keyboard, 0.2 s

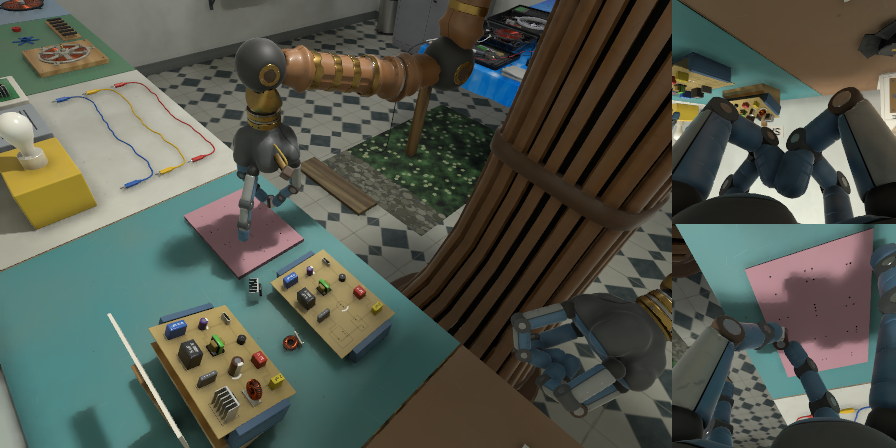R -107 548 625, -1 100 1, -95 -1 32, 12, tips 0 -16 178, 116 0 177, -1 15 178, -115 0 177. L 280 514 226, -76 63 -17, 59 54 -60, 0, tips 0 8 97, 5 -5 107, 0 -13 125, -9 4 119. Base. Camera 652, 4 70 71, 100 -6 0

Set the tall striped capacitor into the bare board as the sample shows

R> d32 r3 s44 q3 l1 x12 L> d1 thumb 0 1 2 index 3 -1 -1 middle 0 -4 -1 ring -3 0 -1
